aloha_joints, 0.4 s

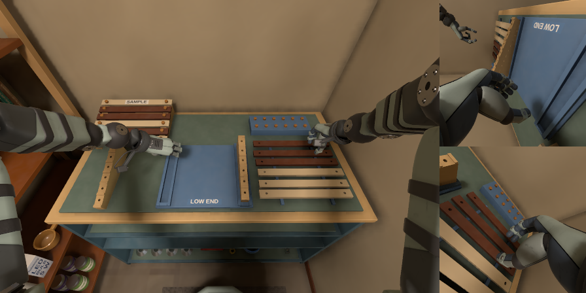R joints 139 3 -24 105 -23 2 -9, 560 -312 183, 1 0 -100, 100 1 1, 32, tips 13 17 105, 20 62 105, 5 62 105, -8 34 56. L joints 127 24 6 96 -25 -17 -109, 565 179 135, 47 0 -88, 3 100 1, 41, tips 13 -13 104, 17 -66 106, 3 -66 105, -10 -66 102. Torso joints 740. Base. Head 0 49. Camera 134 0 670, 66 0 -75, 0 -100 0
[2.216, 0.421, 0.101, 1.676, -0.445, -0.288, -1.907, 0.51, 0.013, -0.013, 0.104, 0.017, -0.066, 0.106, 0.003, -0.066, 0.105, -0.010, -0.066, 0.102, 2.425, 0.053, -0.411, 1.824, -0.401, 0.036, -0.155, 0.40, 0.013, 0.017, 0.105, 0.020, 0.062, 0.105, 0.005, 0.062, 0.105, -0.008, 0.034, 0.056, 0.740, 0.000, 0.000, 0.000, 0.000, 0.851]

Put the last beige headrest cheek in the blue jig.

[2.226, 0.612, -0.019, 1.553, -0.504, -0.495, -2.016, 0.51, 0.013, -0.012, 0.104, 0.017, -0.066, 0.106, 0.003, -0.067, 0.105, -0.010, -0.066, 0.102, 2.423, 0.053, -0.411, 1.824, -0.400, 0.038, -0.155, 0.41, 0.013, 0.016, 0.105, 0.020, 0.062, 0.105, 0.005, 0.062, 0.105, -0.008, 0.033, 0.055, 0.741, 0.000, 0.000, 0.000, -0.002, 0.849]
